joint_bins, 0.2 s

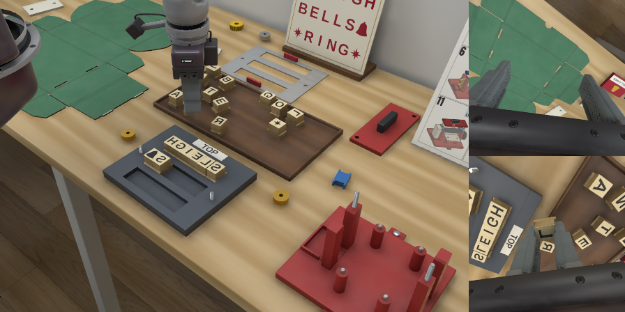R joints 12 59 12 103 -1 6 62, 412 -263 869, -1 0 -100, 95 30 -1, 23. L joints 1 24 27 93 0 36 -1, 459 199 1052, 0 0 -100, 0 100 0, 94. Torso joints 833. Base. Camera -277 -563 1396, 71 23 -66, 30 -95 -1

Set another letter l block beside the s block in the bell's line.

131 121 136 136 126 120 192 0 128 128 128 128 128 128 128 255 128 128 128 128
